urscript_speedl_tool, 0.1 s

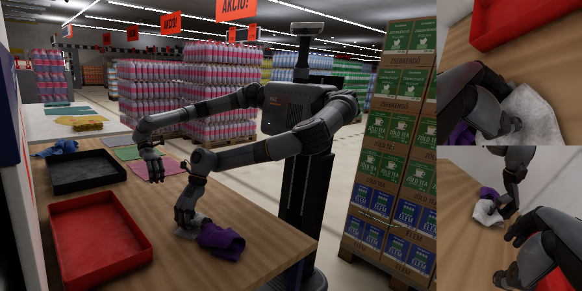R -230 440 952, 16 94 -30, 46 -34 -82, 50, tips 17 13 123, 27 80 125, 6 80 125, -16 80 121. L -85 509 767, 10 98 16, 49 -19 85, 21, tips 16 -27 124, 25 -64 125, 6 -64 125, -14 -63 121. Base. Camera 537, 1 29 96, 100 -4 0

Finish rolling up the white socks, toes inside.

speedl(in_tool([0.000, 0.000, 0.000, 0.00, 0.00, 0.00]), a=5) # right
rq_move(121) # right
set_thumb([0.000, 0.000, 0.000]) # right
set_index([0.000, 0.000, 0.000]) # right
set_middle([0.000, 0.000, 0.000]) # right
set_ring([0.000, 0.000, 0.000]) # right
speedl(in_tool([-0.002, 0.005, 0.002, -0.15, 0.03, 0.01]), a=5) # left
rq_move(226) # left
set_thumb([0.004, -0.015, 0.001]) # left
set_index([-0.001, 0.014, 0.000]) # left
set_middle([0.000, 0.020, 0.000]) # left
set_ring([0.001, 0.012, 0.000]) # left
set_base([0.000, 0.000, 0.00])
